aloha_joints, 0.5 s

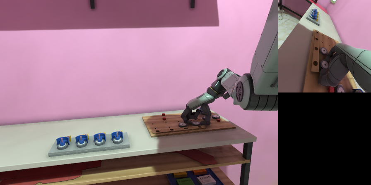R joints 107 26 68 38 -90 -84, 44 -558 6, 2 -1 -100, 93 -37 2, 21, tips 22 28 128, 23 84 130, 8 52 88, -14 49 78. Torso joints 646. Base. Camera 385 254 378, -9 -97 -23, -99 10 -4
[1.868, 0.449, 1.183, 0.662, -1.569, -1.474, 0.18, 0.022, 0.028, 0.128, 0.023, 0.084, 0.130, 0.008, 0.052, 0.088, -0.014, 0.049, 0.078, 0.646, 0.000, 0.000, 0.000]

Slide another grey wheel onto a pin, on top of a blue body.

[1.867, 0.448, 1.219, 0.661, -1.598, -1.452, 0.16, 0.022, 0.029, 0.128, 0.023, 0.082, 0.130, 0.008, 0.053, 0.083, -0.014, 0.050, 0.073, 0.646, 0.000, 0.000, 0.000]
